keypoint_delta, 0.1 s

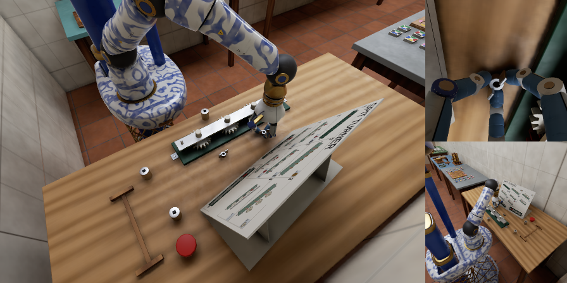R 156 567 430, 0 100 0, -25 0 97, 18, tips 0 -15 147, 17 10 147, -13 8 148. Base. Camera 1423, -4 82 57, 100 5 0

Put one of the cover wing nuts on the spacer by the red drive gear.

R500501500498500504501500495t500499499i495497500m500499499 B500500500
